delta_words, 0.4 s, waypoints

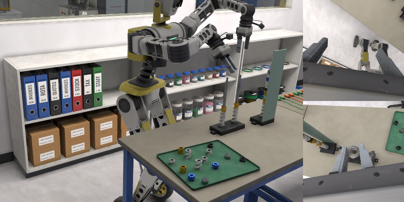R 399 436 1591, 56 74 -38, -56 0 -83, 25. L 522 409 1929, 0 100 0, -56 0 -83, 110. Base. Camera 741, 2 36 93, 100 -4 0

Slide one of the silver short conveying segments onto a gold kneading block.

R right 43 down 7 away 19 tipaway 0 close 25 L right 0
